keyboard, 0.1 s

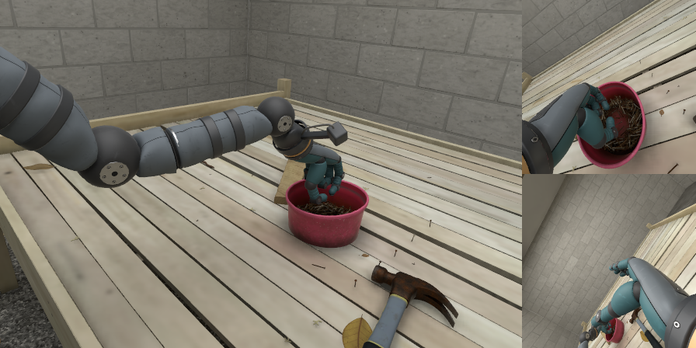R 138 31 40, -3 -17 98, 100 -5 3, 96, tips 15 -12 123, 21 106 124, 4 106 125, -13 107 122, -28 104 102. L 147 336 621, 19 98 -5, -65 9 -75, 7, tips 18 -31 106, 18 -63 108, 6 -44 74, -10 -40 66, -21 -39 60. Camera 858, 2 42 91, 100 -5 0

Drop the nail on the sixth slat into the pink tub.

L> a4 r6 s18 i1 q1
